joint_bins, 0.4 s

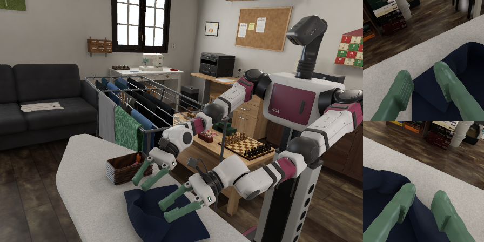R joints 62 8 24 -149 21 -20, 757 -70 975, 87 23 -44, 25 -97 0, 22. L joints 63 7 21 -144 19 -26, 758 69 974, 87 -24 -44, -27 -96 0, 28. Torso joints 772. Camera 1081 482 1413, -60 -72 -34, -79 61 8

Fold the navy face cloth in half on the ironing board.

123 129 146 115 140 142 72 123 129 147 111 140 146 73 128
